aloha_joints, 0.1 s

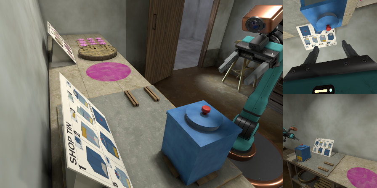R joints -48 -17 100 -20 47 25, 487 391 363, 69 39 -61, -50 87 0, 75. Camera 753 839 565, 1 -84 -55, -100 -4 5
[-0.838, -0.301, 1.753, -0.343, 0.828, 0.435, 0.68]

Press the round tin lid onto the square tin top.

done
